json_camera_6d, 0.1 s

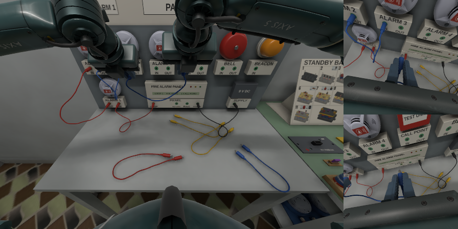R 35 -134 357, -1 10 100, 100 0 1, 12. L -141 -133 395, 1 9 100, 100 1 -1, 12. Base. Head 0 40. Camera 413, 0 -77 -64
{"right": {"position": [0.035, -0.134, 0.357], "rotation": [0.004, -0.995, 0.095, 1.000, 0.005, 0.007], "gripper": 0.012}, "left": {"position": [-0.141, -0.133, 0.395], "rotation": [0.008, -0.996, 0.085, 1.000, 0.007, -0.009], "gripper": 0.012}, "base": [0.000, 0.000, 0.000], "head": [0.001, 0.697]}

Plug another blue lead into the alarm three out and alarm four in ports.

{"right": {"position": [0.028, -0.152, 0.373], "rotation": [0.011, -0.996, 0.093, 1.000, 0.011, 0.001], "gripper": 0.006}, "left": {"position": [-0.152, -0.157, 0.420], "rotation": [0.007, -0.996, 0.084, 1.000, 0.007, 0.003], "gripper": 0.000}, "base": [0.000, 0.000, 0.000], "head": [0.001, 0.697]}
